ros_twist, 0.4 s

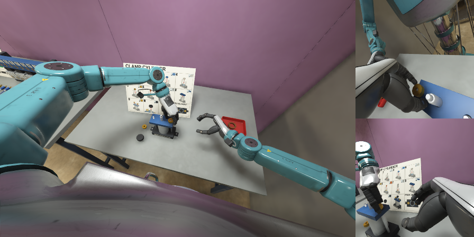R 427 -7 154, 2 87 -50, 98 9 19, 46, tips 15 17 125, 21 77 125, 4 77 125. L 428 139 140, 0 1 -100, 51 86 1, 25, tips 15 -19 125, 15 -74 125, 6 -44 74. Base. Head 14 54. Camera 102 18 634, 57 14 -81, 25 -97 0

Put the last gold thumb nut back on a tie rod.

right_twist: {linear: {x: 0.000, y: 0.000, z: 0.000}, angular: {x: 0.00, y: 0.00, z: 0.00}}
right_gripper: {position: 0.046}
right_thumb: {thumb_x: 0.000, thumb_y: 0.000, thumb_z: 0.000}
right_index: {index_x: 0.000, index_y: 0.000, index_z: 0.000}
right_middle: {middle_x: 0.000, middle_y: 0.000, middle_z: 0.000}
left_twist: {linear: {x: 0.001, y: 0.002, z: 0.000}, angular: {x: 0.01, y: -0.02, z: 1.69}}
left_gripper: {position: 0.025}
left_thumb: {thumb_x: 0.000, thumb_y: 0.000, thumb_z: 0.000}
left_index: {index_x: 0.000, index_y: 0.000, index_z: 0.000}
left_middle: {middle_x: 0.000, middle_y: 0.000, middle_z: 0.000}
cmd_vel: {linear: {x: 0.000, y: 0.000}, angular: {z: 0.000}}
head: {pan: 0.00, tilt: 0.00}
